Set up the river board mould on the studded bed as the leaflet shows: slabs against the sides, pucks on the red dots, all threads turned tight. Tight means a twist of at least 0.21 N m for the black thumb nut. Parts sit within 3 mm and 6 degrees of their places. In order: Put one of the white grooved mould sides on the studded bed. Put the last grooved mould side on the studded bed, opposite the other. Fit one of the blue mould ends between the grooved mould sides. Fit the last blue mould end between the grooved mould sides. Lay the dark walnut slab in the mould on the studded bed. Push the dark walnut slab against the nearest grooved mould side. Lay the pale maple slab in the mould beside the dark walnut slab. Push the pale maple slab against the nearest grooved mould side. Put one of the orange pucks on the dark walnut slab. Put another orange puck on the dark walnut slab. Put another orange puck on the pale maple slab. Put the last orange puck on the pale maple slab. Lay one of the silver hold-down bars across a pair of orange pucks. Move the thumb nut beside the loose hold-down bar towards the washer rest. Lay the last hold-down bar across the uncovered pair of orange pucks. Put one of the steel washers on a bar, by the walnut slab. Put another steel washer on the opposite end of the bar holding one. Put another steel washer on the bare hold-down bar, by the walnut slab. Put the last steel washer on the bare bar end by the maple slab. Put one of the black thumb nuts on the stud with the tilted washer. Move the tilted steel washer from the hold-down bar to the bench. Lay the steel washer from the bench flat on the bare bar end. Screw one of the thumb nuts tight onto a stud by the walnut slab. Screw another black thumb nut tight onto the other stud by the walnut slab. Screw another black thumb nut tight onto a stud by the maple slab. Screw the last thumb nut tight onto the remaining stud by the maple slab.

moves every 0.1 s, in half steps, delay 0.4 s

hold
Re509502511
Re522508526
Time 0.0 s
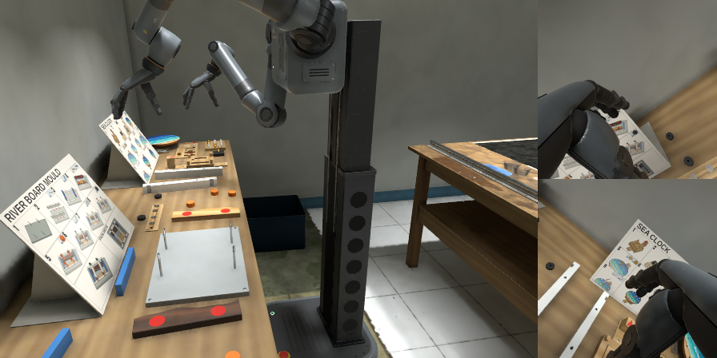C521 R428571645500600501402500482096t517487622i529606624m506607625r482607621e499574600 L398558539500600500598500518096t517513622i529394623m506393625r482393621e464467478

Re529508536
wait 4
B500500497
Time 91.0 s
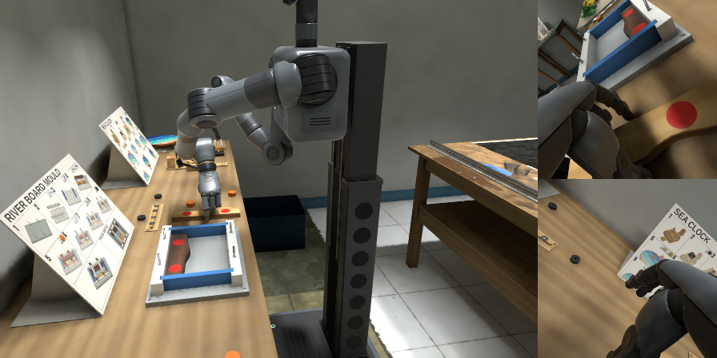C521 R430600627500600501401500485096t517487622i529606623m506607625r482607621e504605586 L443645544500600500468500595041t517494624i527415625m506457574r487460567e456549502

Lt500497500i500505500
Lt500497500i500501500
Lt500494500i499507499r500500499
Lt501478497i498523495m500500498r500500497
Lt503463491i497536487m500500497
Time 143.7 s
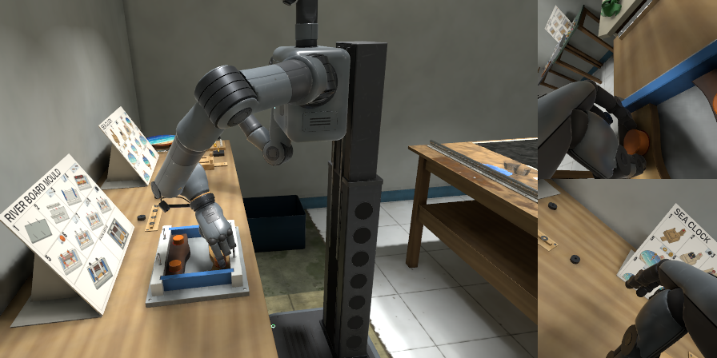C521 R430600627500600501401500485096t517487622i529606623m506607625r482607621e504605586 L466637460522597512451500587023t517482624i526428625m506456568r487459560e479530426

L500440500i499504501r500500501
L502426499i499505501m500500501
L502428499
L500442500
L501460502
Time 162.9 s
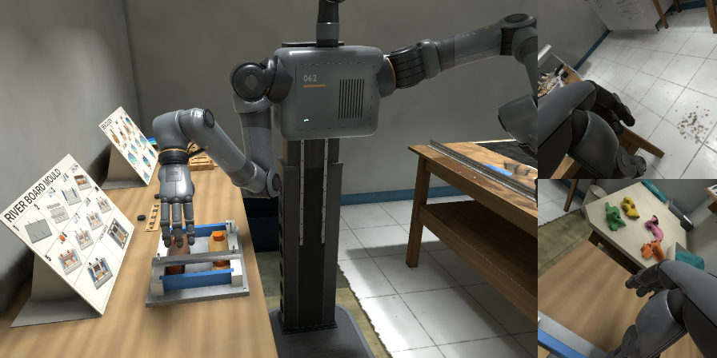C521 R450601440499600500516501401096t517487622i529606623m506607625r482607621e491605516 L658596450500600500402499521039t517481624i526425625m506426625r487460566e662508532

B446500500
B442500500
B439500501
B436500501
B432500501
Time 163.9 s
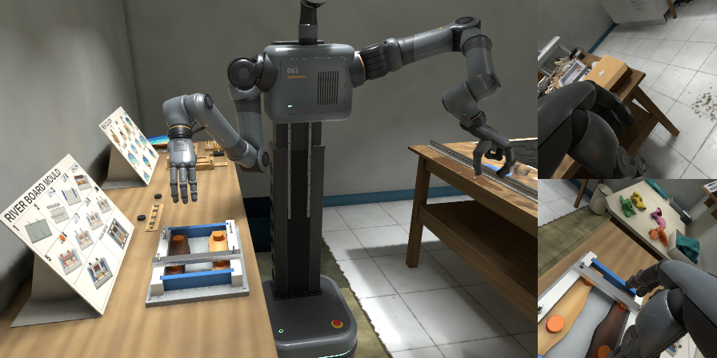C521 R441601498499600500516500401096t517487622i529606623m506607625r482607621e481605577 L649596509500600500402500521039t517481624i526425625m506426625r487460566e653508592

B429500501
B431500501
B433500501
B436500500
B439500500
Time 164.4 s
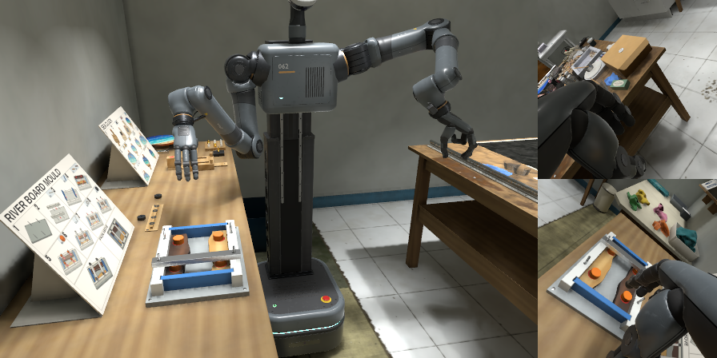C521 R435600537499600500516500401096t517487622i529606623m506607625r482607621e475605616 L642596548500600500402500521039t517481624i526425625m506426625r487460566e647508631

B443500500
B448500500
B453500500
B457500500
B463500500
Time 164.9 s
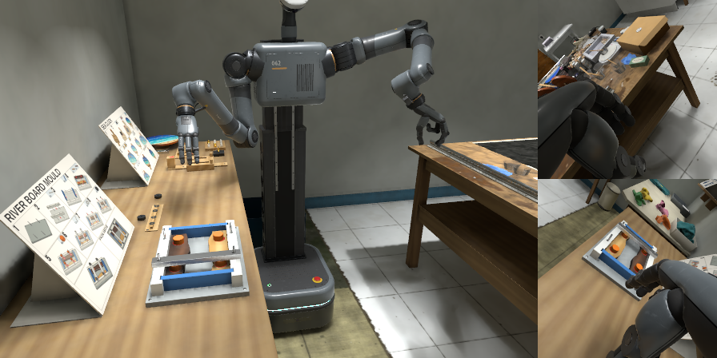C521 R429600572499600500516500401096t517487622i529606623m506607625r482607621e469605650 L637596584500600500402500520039t517481624i526425625m506426625r487460566e641508666

B469500500
B475500500
B481500500
B488500500
hold
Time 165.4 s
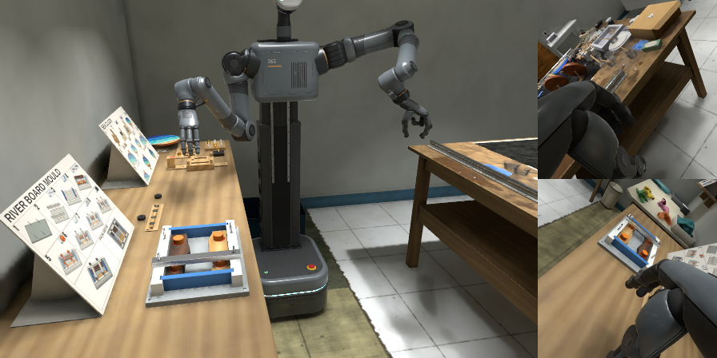C521 R425600596499600500516500401096t517487622i529606623m506607625r482607621e466605672 L633596607500600500402500520039t517481624i526425625m506426625r487460566e637508688

B499500497
B500500489
B500500477
R497500502 L497498499 B501500466
B500500458
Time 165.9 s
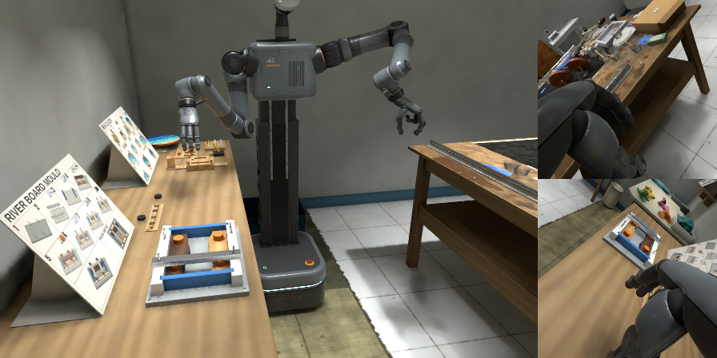C521 R424600603499600500516500401096t517487622i529606623m506607625r482607621e465605678 L632596615500600500402500520039t517481624i526425625m506426625r487460566e637508693

L496500498 B500500451
R498500501 B500500444
B500500437
B500500431
L497498499 B500500427
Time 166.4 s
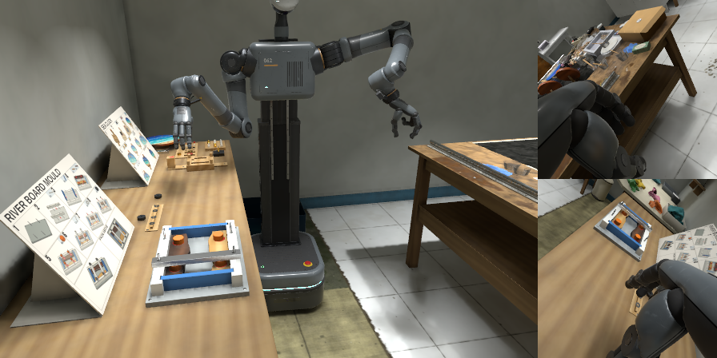C521 R413601613499600500505500400096t517487622i529606623m506607625r482607621e461605684 L620596601500600500405500531039t517481624i526425625m506426625r487460566e633508677

R498500501 B500500423
B500500420
B500500419
B500500420
B500500421
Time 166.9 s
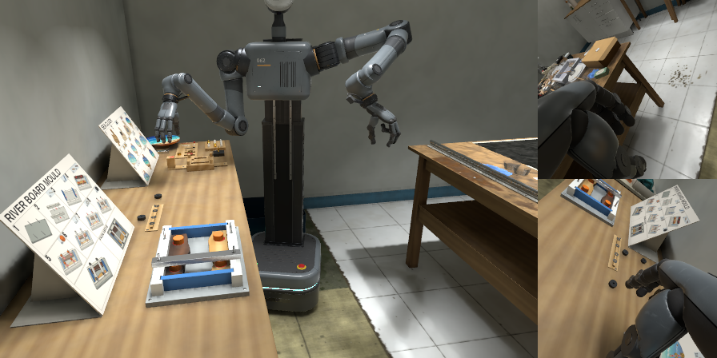C521 R391600641499600500480500402096t517487622i529606623m506607625r482607621e456605697 L589596576500600500416500554039t517481624i526425625m506426625r487460566e620508645

B500500423
B500500427
B500500432
B500500438
B500500445
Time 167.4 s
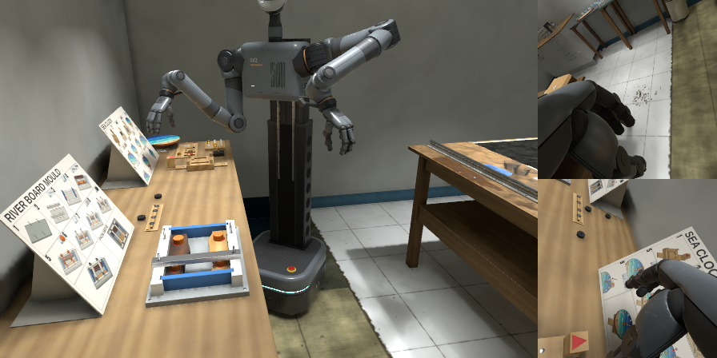C521 R376600680499600501451500413096t517487622i529606623m506607625r482607621e454605714 L545596559500600500436500577039t517481624i526425625m506426625r487460566e595508615

L503500501 B500500453
B500500461
R501500497 B500500470
L503500501 B500500480
B500500490
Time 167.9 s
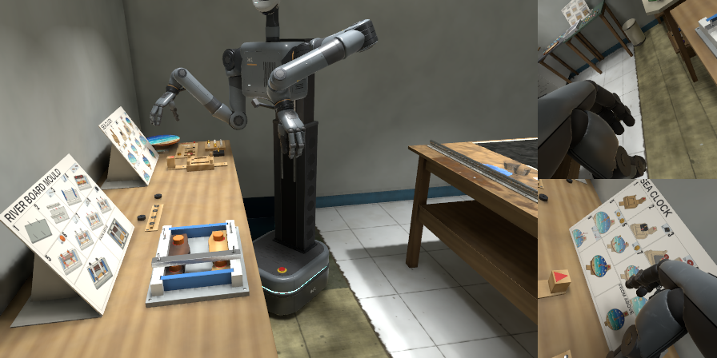C521 R372600713500600501432500427096t517487622i529606623m506607625r482607621e456605727 L508596555500600500456500590039t517481624i526425625m506426625r487460566e572508598

R501498497 L504500499
hold
hold
hold
hold
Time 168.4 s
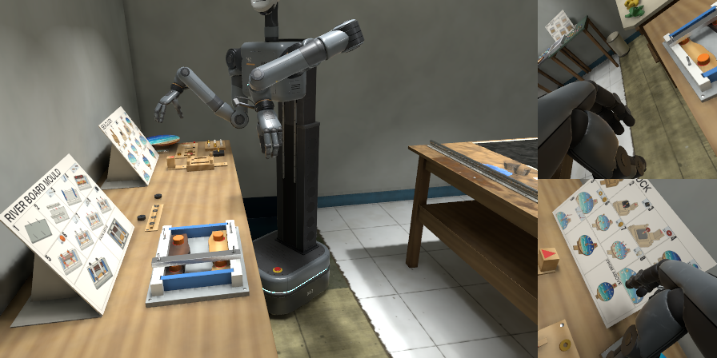C521 R373601724500600501426500433096t517487622i529606623m506607625r482607621e458605730 L495596556500600500464500593039t517481624i526425625m506426625r487460566e564508595

hold
R495502503
R486506507501498502500e494502523
R476510514503496505500e490504543
R468514521503494505500e488504554
R463518527503492505500e485500568
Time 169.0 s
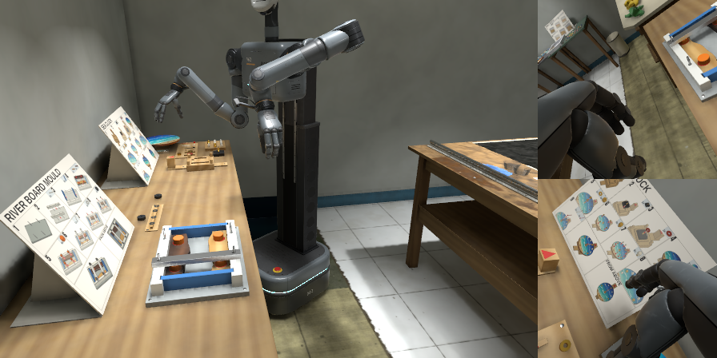C521 R373600723500600501426500433096t517487622i529606623m506607625r482607621e457605730 L496596556500600500464500593039t517481624i526425625m506426625r487460566e565508595

R457520533505492504500e483494583
R455522541505492504500e482488593
R454524547502492503500e481480601
R453522552501494502500e481470609 L498500501
R454518557500494500500e480456611
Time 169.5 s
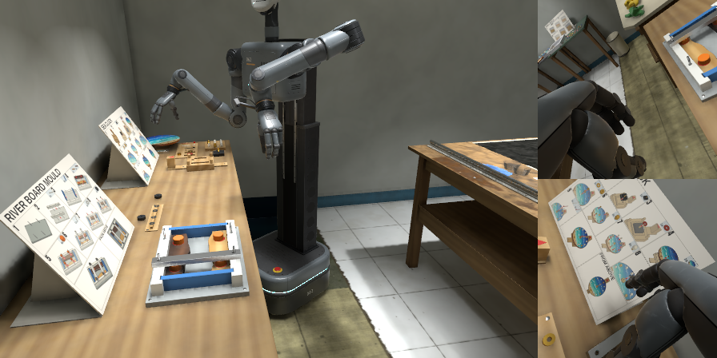C521 R364604729496600504430500429096t517487622i529606623m506607625r482607621e453605747 L496596556500600500464500593039t517481624i526425625m506426625r487460566e565508595

R456514560e481444609
R460508562499498498500e480434604
R460500560498500497500e476426595 L503500501
R461492557496502498500e477420585
R463486556496504498500e478418572 L502500499
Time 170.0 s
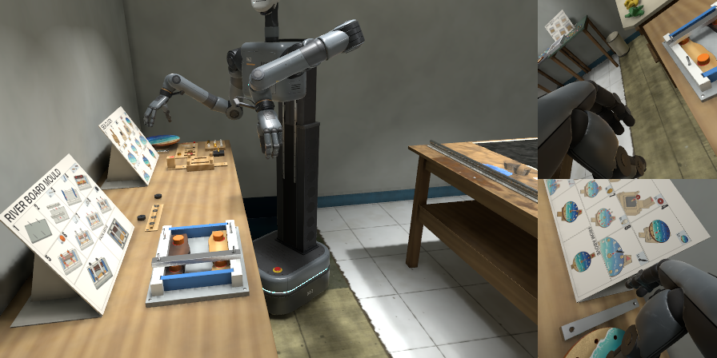C521 R351609742495600506435502424096t517487622i529606623m506607625r482607621e446595776 L495596556500600500464500593039t517481624i526425625m506426625r487460566e564508595

R465480549496506498500e478418560
R467476541496508498500e479420548
R470476534496508498500e480428535
R473476528496506501500e482438527
R477480520496506501500e486450519
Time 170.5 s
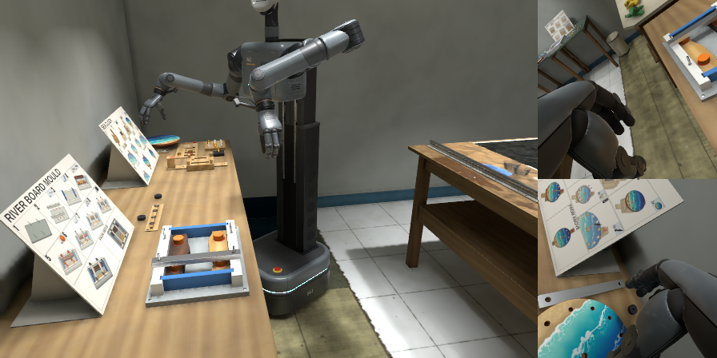C521 R341608758499600504434502425096t517487622i529606623m506607625r482607621e439573798 L496596556500600500464500593039t517481624i526425625m506426625r487460566e565508595

R484484513e488464510
R490490507500502500500e492476506
R495496503500502500500e498488504
hold
hold
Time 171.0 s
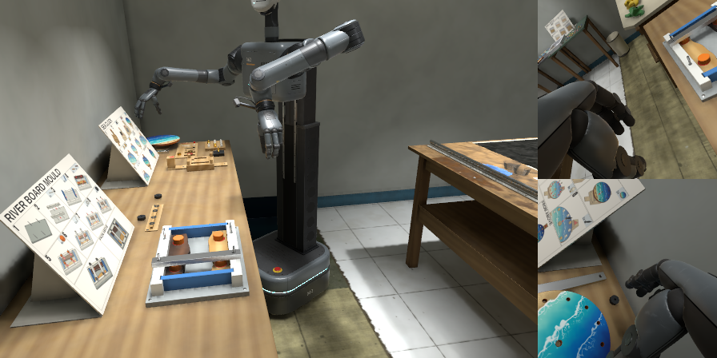C521 R333602765500600500430500429096t517487622i529606623m506607625r482607621e435557804 L496596556500600500464500593039t517481624i526425625m506426625r487460566e565508595

hold
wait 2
Rm500493500r500499500
Rm500467495r502480501
Ri500499500m500445474r504449488
Rm500450458r505439458
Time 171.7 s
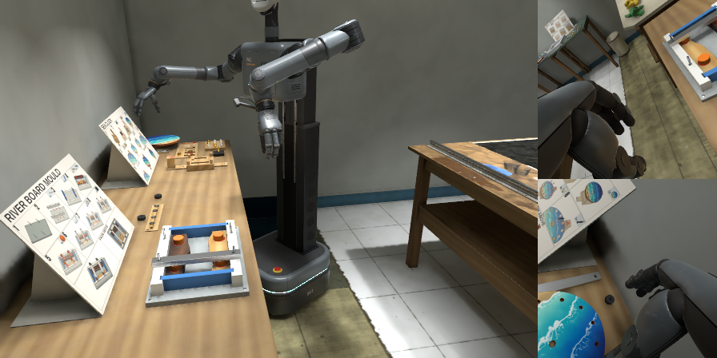C521 R332601765500600500429500430096t517487622i529606623m506607625r482607621e434556805 L496596556500600500464500593039t517481624i526425625m506426625r487460566e565508595

Rm500474462r503460449
Rm500492480r500487463
Rm500498493r500498488
Rm500500495r500500495
R499500498500502500500t500503501i499492502m500500496
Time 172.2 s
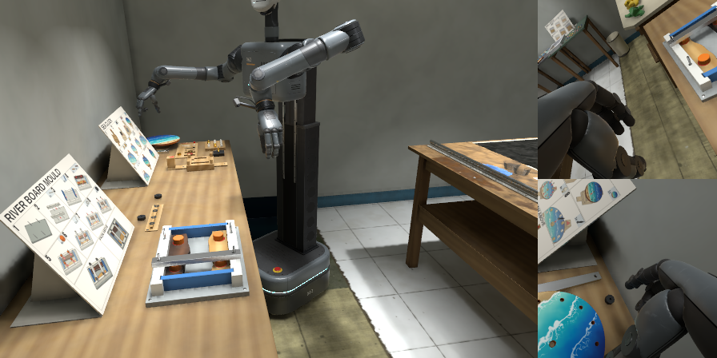C521 R332601765500600500429500430071t517487622i529605624m506545585r487541583e434556805 L496596556500600500464500593039t517481624i526425625m506426625r487460566e565508595

R490506492499510498500t500508502i499487502
R480512484498520497500t500512502i499485501
R472518480494532494500t500511501i499489500
R468522478493540493500t500511500i499490500
R470522477492544496500t500509500i499489500
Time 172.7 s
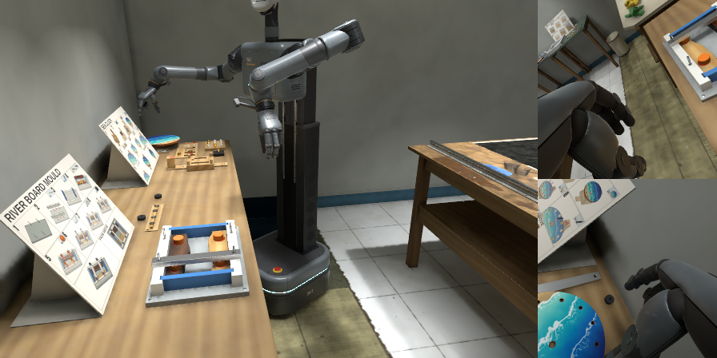C521 R331601765501600500427500432064t517490623i528597625m506544575r487540567e434556805 L496596556500600500464500593039t517481624i526425625m506426625r487460566e565508595

R473520477492546496500t500510500i499490500
R474518479491548497500t500510500i500496500
R475518480491548497500t500508500i500498500 L500500500
R475520480491546497500t500501500i500494499r500500499
R475518480491546497500t501512498i499482496m500500497r500500497
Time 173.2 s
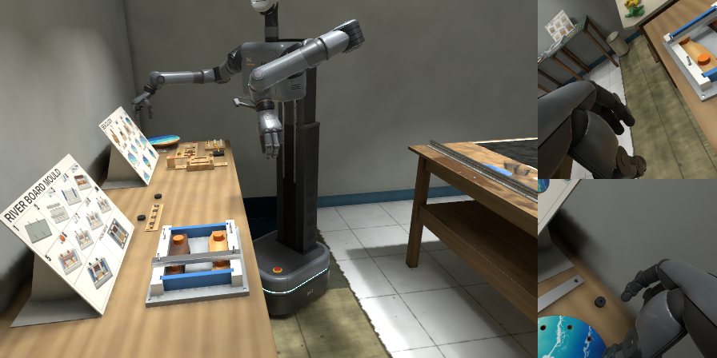C521 R324607758505600492407502463037t517508624i526578625m506544575r487540567e428558801 L496596556500600500464500593039t517481624i526425625m506426625r487460566e565508595

R477518479490546499500t500501500i500501500m500501500r500500499
R478520481491546501500t499500500m500500501r500500501
R480522480491548501500t499497500
R480522480489548502500e485532467
R478526481489546502500
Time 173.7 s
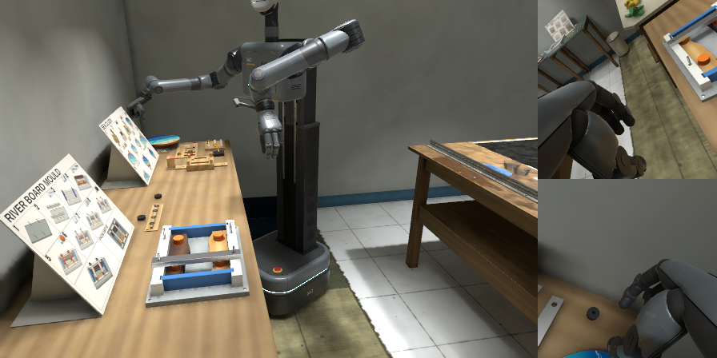C521 R317612753502598481400504507019t518520623i525567623m506544573r487540565e424566795 L496596556500600500464500593039t517481624i526425625m506426625r487460566e565508595

R478530481489546502500
R480532480491544504500
R482538481493540504500
R487546484495530503500
R492552491498518504500
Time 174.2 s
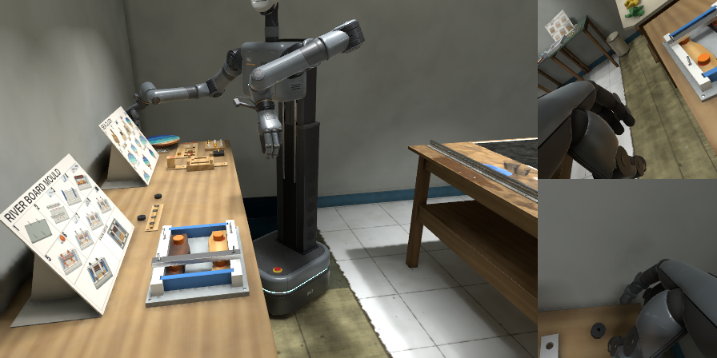C521 R310619748491596473413506549027t517517623i526576625m506544575r487540567e420575784 L496596556500600500464500593039t517481624i526425625m506426625r487460566e565508595

R496550498499508503500
R500542500
R503524501
R500506500
hold
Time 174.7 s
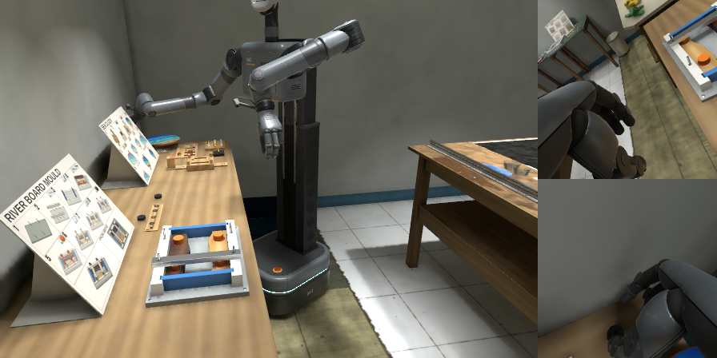C521 R306631745481594472427506569027t517517623i526576625m506544575r487540567e419583774 L496596555500600500464500593039t517481624i526425625m506426625r487460566e565508595

hold
hold
hold
R501500502
hold
hold
